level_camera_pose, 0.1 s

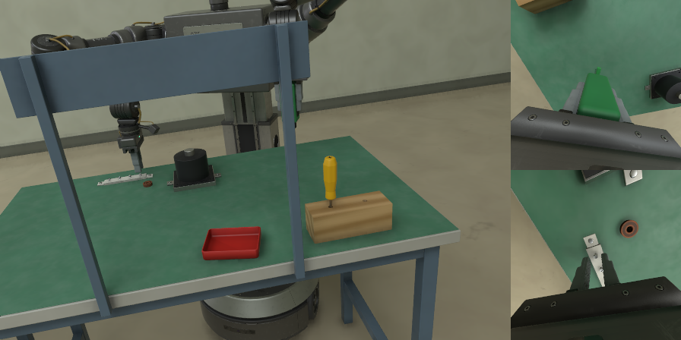R -449 535 1321, 0 100 1, 5 1 -100, 21. L 60 321 1129, 0 100 0, -95 0 32, 42. Base. Camera 575, -4 41 91, 99 10 0
R388634580500600501505501400021 L515580532500600500405500532042 B500500500

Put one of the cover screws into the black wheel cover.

R388638580500600500508500400021 L515580533500600500405500532030
